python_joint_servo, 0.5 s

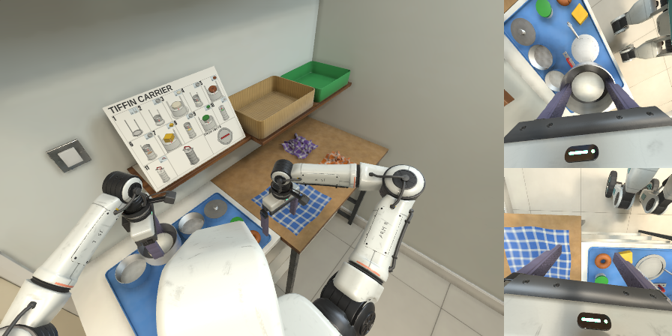R joints -20 118 23 115 -66 79 -147, 379 -363 157, 0 0 -100, 0 100 0, 128. L joints 117 7 -93 64 -65 102 -47, 491 19 278, 0 0 -100, -96 28 0, 85. Torso joints 281. Base. Camera 38 -4 900, 59 -43 -69, -62 -78 -5
right.servo_j([-0.356, 2.063, 0.402, 2.004, -1.148, 1.382, -2.560])
right.gripper.move(0.128)
left.servo_j([2.048, 0.124, -1.622, 1.121, -1.143, 1.782, -0.824])
left.gripper.move(0.085)
torso.move(0.281)
base.move(0.000, 0.000, 0.000)

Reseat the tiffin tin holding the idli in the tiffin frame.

left.servo_j([2.050, -0.083, -1.596, 0.980, -1.130, 1.776, -0.752])
left.gripper.move(0.094)
